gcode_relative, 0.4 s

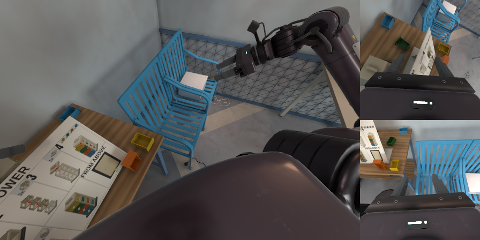R 438 -379 326, 53 59 -61, 74 -67 -1, 62. L 434 292 335, 51 -40 -76, -50 -86 12, 78. Base. Camera 116 -38 651, 50 -26 -83, -47 -88 0

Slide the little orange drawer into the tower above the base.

T1 G91 G1 X0.0 Y0.8 Z0.3
T2 G91 G1 X0.0 Y0.8 Z-0.2
M100 (base) -9.4 -27.5 -4.8
